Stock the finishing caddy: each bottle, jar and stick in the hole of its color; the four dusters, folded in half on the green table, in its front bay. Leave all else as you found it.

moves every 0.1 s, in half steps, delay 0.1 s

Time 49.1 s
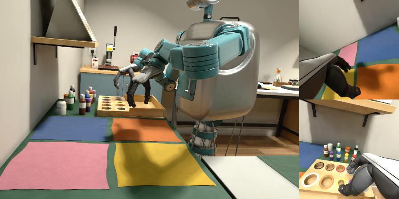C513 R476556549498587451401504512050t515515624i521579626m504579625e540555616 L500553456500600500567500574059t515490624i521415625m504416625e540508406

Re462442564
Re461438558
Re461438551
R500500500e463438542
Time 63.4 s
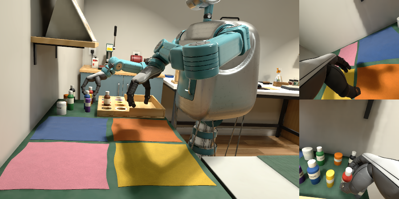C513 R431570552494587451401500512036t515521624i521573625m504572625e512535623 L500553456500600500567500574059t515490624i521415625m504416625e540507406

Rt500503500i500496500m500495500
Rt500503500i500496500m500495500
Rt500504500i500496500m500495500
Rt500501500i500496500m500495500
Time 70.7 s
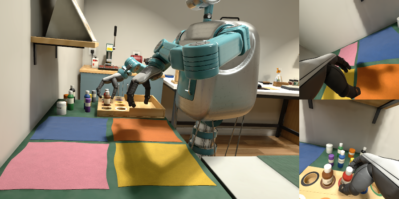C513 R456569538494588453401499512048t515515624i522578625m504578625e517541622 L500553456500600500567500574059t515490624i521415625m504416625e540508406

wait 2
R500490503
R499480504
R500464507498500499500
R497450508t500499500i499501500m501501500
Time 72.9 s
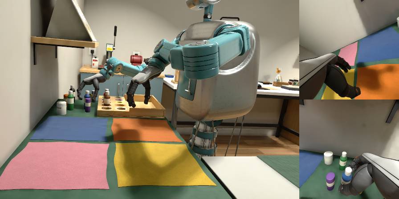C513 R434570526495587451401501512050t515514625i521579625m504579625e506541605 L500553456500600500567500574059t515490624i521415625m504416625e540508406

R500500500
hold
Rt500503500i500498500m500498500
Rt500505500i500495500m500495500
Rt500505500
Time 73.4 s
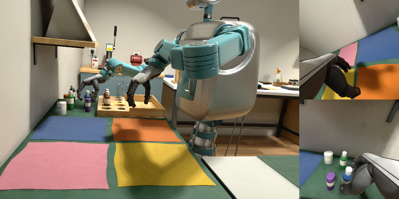C513 R434571526495587451401501512048t515515625i521578625m504578625e506541604 L500553456500600500567500574059t515490624i521415625m504416625e540508406

Rt500505500i500496500m500495500
Rt500504500i500496500m500495500
Rt500504500i500496500m500495500
Rt500504500i500496500m500495500
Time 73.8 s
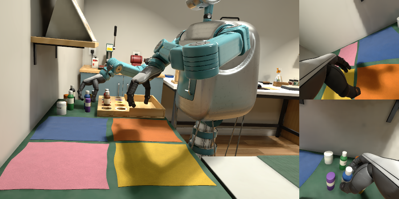C513 R434571526495587451401501512036t515521625i521572625m505571625e506541604 L500553456500600500567500574059t515490624i521415625m504416625e540508406

Rt500505500i500496500m500495500
Rt500505500i500496500m500495500
Rt500505500i500496500m500495500
Rt499500500i500496500m499500500
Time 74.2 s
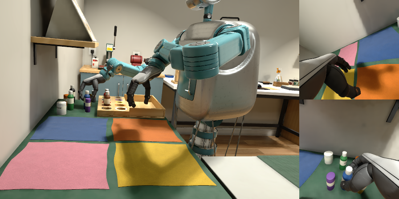C513 R434571526495587451401501512026t516525625i521567625m505566625e506541604 L500553456500600500567500574059t515490624i521415625m504416625e540508406

Ri500496500
Rt500506499i500499500m500498500
Rt501512497i500497499m500496499
Rt501513497i500496499
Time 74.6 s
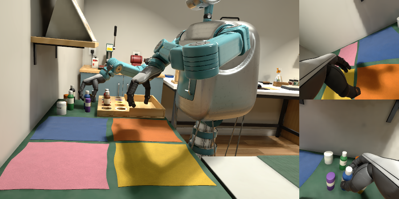C513 R434571526495587451401501512025t515526625i521566626m504566626e506541604 L500553456500600500567500574059t515490624i521415625m504416625e540508406

Ri500495498m500496498
Ri500494498
Rm501495498
hold
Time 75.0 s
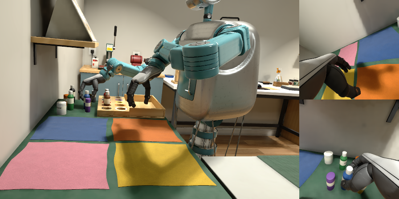C513 R434571526495587451401501512023t516527624i521566625m504566625e506541605 L500553456500600500567500574059t515490624i521415625m504416625e540508406

R500498500
R500492500
R500480500t501511497
R500464500
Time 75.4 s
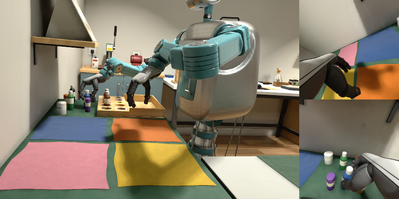C513 R434570526495587451401501512024t516527624i521566625m504566625e506541605 L500553456500600500567500574059t515490624i521415625m504416625e540508406

R502450501t501512497i500494498e485482507
R507440505t501513497i500493498m500494498e483478510
R514434512e487478515
R524442529e498480530
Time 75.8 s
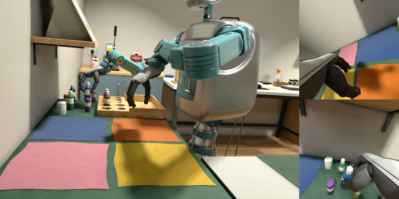C513 R435559527494587451401500512023t516527624i522565625m504566625e503538606 L500553456500600500567500574059t515490624i521415625m504416625e540508406

R528454550
R529476570
R529494580
R534510573
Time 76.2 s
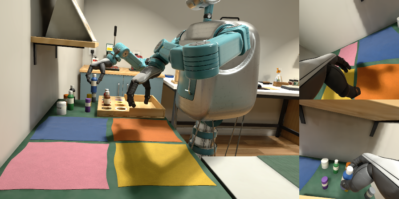C513 R441551539494587451401500512023t516527624i522565625m504566625e505534616 L500553456500600500567500574059t515490624i521415625m504416625e540507406

R539516559
R541524542
R542528527
R533532516
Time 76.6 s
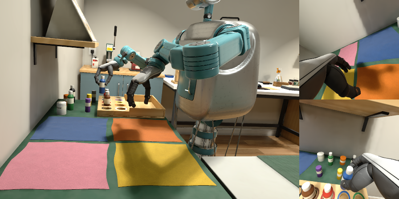C513 R449555550494587451401500512023t516527624i522565625m504566625e515532629 L500553456500600500567500574059t515490624i521415625m504416625e540507406

R522530511
R511524505
R506516502
hold
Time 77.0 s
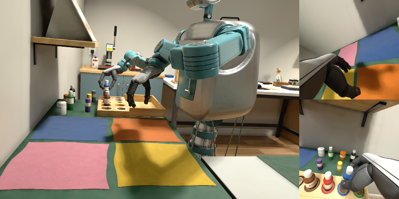C513 R453560552494587451401500512023t516527624i522565625m504566625e521532633 L500553456500600500567500574059t515490624i521415625m504416625e540507406

R500504500
hold
hold
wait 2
R501500498503500500500
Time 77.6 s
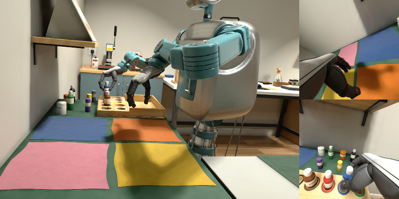C513 R453561552495587451401501512023t516527624i522565625m504566625e521533633 L500553456500600500567500574059t515490624i521415625m504416625e540507406

R502502497504500501500
R502502497
R501506498
R503508500e499498502
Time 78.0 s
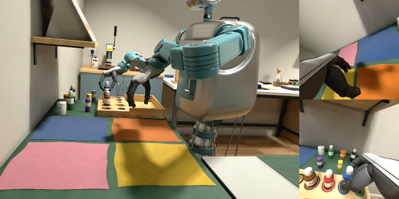C513 R454562552494588453401500512023t516527624i522565625m504566625e521533633 L500553456500600500567500574059t515490624i521415625m504416625e540507406

R502510501e499498502
R500510500
R500510500
R500510500
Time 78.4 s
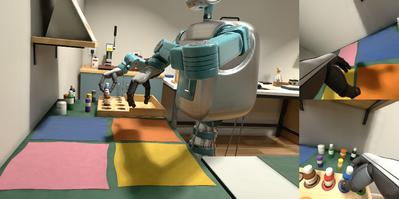C513 R454564552494588453401500512023t516527624i522565625m504566625e521533633 L500553456500600500567500574059t515490624i521415625m504416625e540508406

R500510500
R500510500
R500510500
R500510500
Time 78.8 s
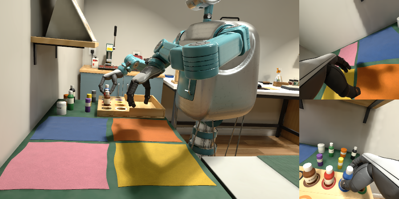C513 R454566552494588452401500512023t516527624i522565625m504566625e522534633 L500553456500600500567500574059t515490624i521415625m504416625e540508406

R500510500
R500508500
R500508500
R500510500
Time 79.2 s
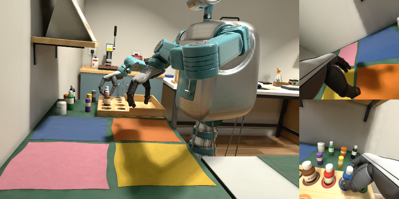C513 R454568552494588453401500512023t516527624i522565625m504566625e522535632 L500553456500600500567500574059t515490624i521415625m504416625e540508406

R500512500
R500510500
hold
R500500500
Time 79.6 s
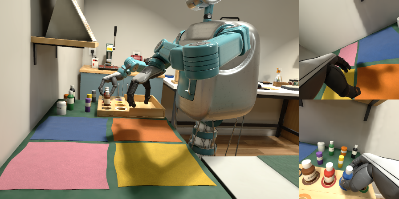C513 R454569551494588452401500512023t517527624i522565625m504565625e523536632 L501553456500600500567500574059t515490624i521415625m504416625e540508406

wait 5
Rt500508498i499495499m500497499
Rt500501500i500499500m500499500
Rt500499500i500501500m500501500
Rt500499500i500502500m500502500
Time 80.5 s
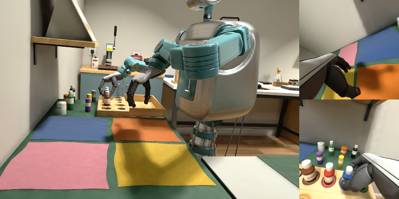C513 R454569551494588453401500512024t517527625i521566625m504566625e522536632 L500553456500600500567500574059t515490624i521415625m504416625e540508406

Rt500498500i500502500m500502500
Rt500498500i500503500m500503500
R499500502t499493500i500507500m500507500
Rt499491500i500510500m500510500
hold
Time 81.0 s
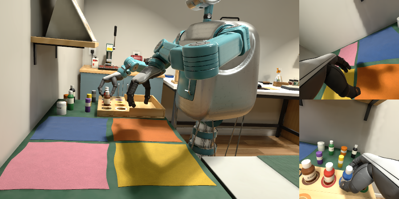C513 R454569552494588453401500512036t516521625i522572625m504572625e522536632 L500553456500600500567500574059t515490624i521415625m504416625e540508406

Rt499496500
hold
hold
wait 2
R500490503
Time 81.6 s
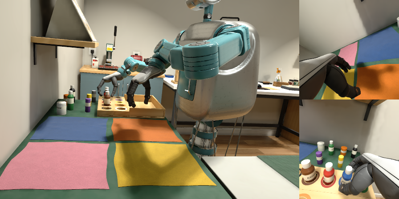C513 R454569552494588453401500512048t515516625i522578625m504578625e523535632 L500553456500600500567500574059t515490624i521415625m504416625e540508406

R501478506t500499500m500501500
R501462513
R497448518497500500500i499501500
R478448524
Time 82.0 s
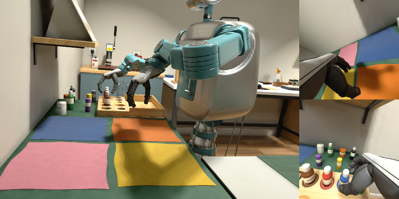C513 R454563553494588452401500512049t515515625i522578625m504579625e522533634 L500553456500600500567500574059t515490624i521415625m504416625e540508406

R455458529497500500500
R430478533
R414496535
R409508531
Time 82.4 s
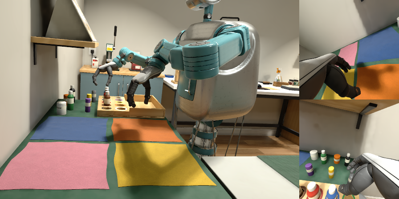C513 R443556560494587451401500512049t515515625i521579625m504579625e519528636 L500553456500600500567500574059t515490624i521415625m504416625e540508406

R410514527
R412522516500502500500
R417530507
R421536498
